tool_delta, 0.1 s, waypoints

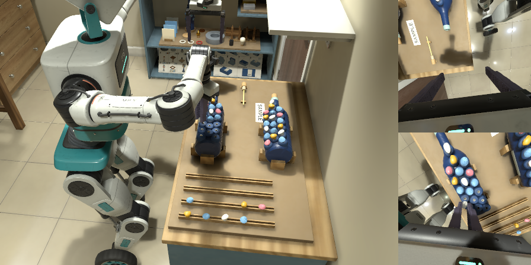R 5 817 931, 0 100 0, 73 0 -68, 15. L 26 734 1360, 0 100 0, -99 0 11, 128. Base. Camera 988, 0 69 72, 100 0 0

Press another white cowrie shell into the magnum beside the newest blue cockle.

R511500514500500500485 L500500500500501501500 B500500500
